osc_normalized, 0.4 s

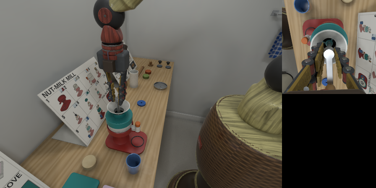R 570 43 255, -1 -1 -100, 100 -6 -1, 22. Base. Camera 412 451 574, 13 -81 -57, -98 -18 3

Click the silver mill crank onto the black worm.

[-0.005, 0.000, -0.064, 0.000, 0.000, 0.000, 0.85, 0.000, 0.000, 0.000]
